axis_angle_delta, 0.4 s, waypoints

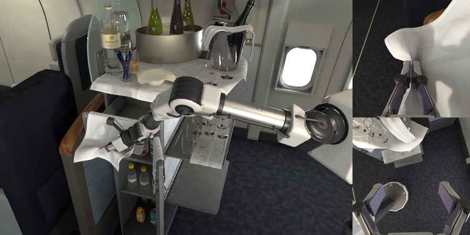R 551 -260 1541, 37 35 -86, 55 -83 -10, 96. L 594 744 1027, 54 59 -59, 70 -71 -7, 2. Camera -370 947 1804, 73 -41 -55, -47 -88 2

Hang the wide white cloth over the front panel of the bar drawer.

right position: 0.1 0.0 0.0; rotation: 0.79 -0.61 0.03 0.1
left position: 0.1 0.1 0.1; rotation: 0.68 0.73 0.05 0.1; gripper: 0.0
